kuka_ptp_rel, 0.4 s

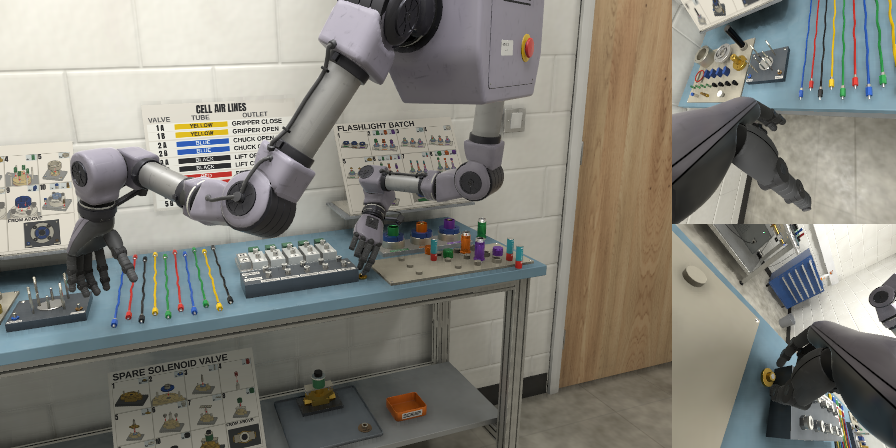R joints 0 3 89 51 -101 -134, 348 -149 890, 24 35 -90, -66 74 11, 15, tips 15 25 124, 22 67 126, 5 43 74, -11 40 66, -27 38 59. L joints 17 27 85 26 -87 3, 492 451 1021, -37 -5 -93, -93 -7 37, 96, tips 15 12 123, 26 -105 124, 5 -106 125, -16 -106 122, -40 -102 103. Torso joints 661. Base. Camera -441 945 1402, 60 -75 -28, -79 -61 -3

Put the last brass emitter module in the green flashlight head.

R: PTP_REL {A1 0.55, A2 -0.17, A3 -2.31, A4 -0.37, A5 0.93, A6 -1.24}
R: GRIP(5.5)
R: SET_thumb({thumb_x 0.1, thumb_y 5.4, thumb_z 0.0})
R: SET_index({index_x -0.7, index_y -7.5, index_z 0.1})
